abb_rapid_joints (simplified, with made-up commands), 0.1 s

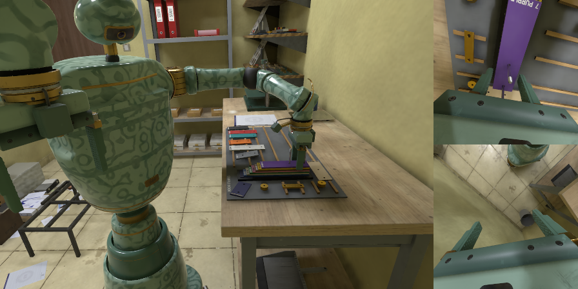R joints 135 67 -100 113 164 -136 99, 386 -334 283, 0 0 -100, 0 100 0, 110. L joints 97 49 -98 86 121 -99 100, 535 310 60, -1 0 -100, -53 85 1, 54. Torso joints 333. Base. Camera 753 -461 463, -53 75 -40, 82 56 -5
T_ROB_R: MoveAbsJ [134.8,67.4,-100.4,113.3,164.2,-135.8,99.0], v10, fine, tool0;
T_ROB_R: g_MoveTo 110.0;
T_ROB_L: MoveAbsJ [96.8,48.8,-97.7,85.8,121.2,-99.4,99.6], v10, fine, tool0;
T_ROB_L: g_MoveTo 54.1;
Set_torso [333.3];
Set_base [0.0,0.0,0.0];

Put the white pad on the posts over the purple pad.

T_ROB_L: MoveAbsJ [98.3,49.1,-97.7,86.3,122.7,-101.0,100.4], v60, fine, tool0;
